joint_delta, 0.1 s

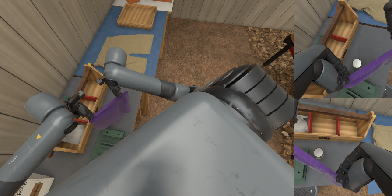R joints 12 26 -35 123 29 -102 42, 420 -82 294, -45 4 -89, 88 20 -44, 0, tips 17 36 122, 24 48 124, 6 45 123, -14 43 57. L joints 23 51 -52 135 37 -89 83, 394 80 302, -39 -21 -90, -90 -10 42, 0, tips 17 -37 122, 24 -49 124, 6 -46 124, -14 -43 56. Torso joints 904. Base. Head -36 64. Camera 101 -37 837, 35 -26 -90, -58 -81 0

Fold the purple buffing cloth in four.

R500500500500500500500500t504533483i499482491m500486490r500500500 L498502501501500500500500t506466483i498519490m500516489r500500500 B500500548
